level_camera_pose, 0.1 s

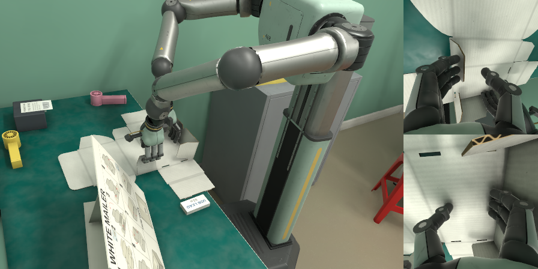R -63 802 1089, 0 100 1, 85 -1 53, 70, tips 0 -44 145, 23 43 147, 0 43 147, -23 43 147. L -110 745 933, -16 95 26, -49 -31 82, 40, tips 0 30 145, 23 -28 146, 0 -28 146, -23 -28 147. Base. Camera 1622, 7 57 82, 99 -12 0
R484700522500600501585499553070t500500500i500500500m500500500r500500500 L473686483484595526451469582040t500500500i500500500m500500500r500500500 B500500500

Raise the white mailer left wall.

R484702522500600501585500553071m500501500r500500501 L483681484481592533452461579040t500500499i500501500
